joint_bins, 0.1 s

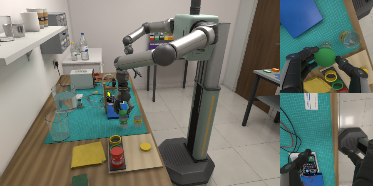R joints 77 63 -97 110 -75 -12 -43, 441 -334 138, 0 0 -100, -100 1 0, 80, tips 0 -50 145, 23 102 129, 0 48 146, -23 102 130. L joints 79 36 -100 88 -73 -8 107, 540 210 114, 0 -1 -100, -83 56 -1, 51, tips 0 31 143, 23 -28 146, 0 -37 147, -23 -29 146. Torso joints 812. Base. Camera 613 1211 710, -16 -89 -42, -99 17 1

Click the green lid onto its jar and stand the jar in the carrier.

128 128 128 128 128 128 128 162 128 128 128 128 128 128 128 128 128 128 128 128 128 128 128 128 128 128 128 73 128 128 128 128 128 128 128 128 128 128 128 128 128 128 128 128
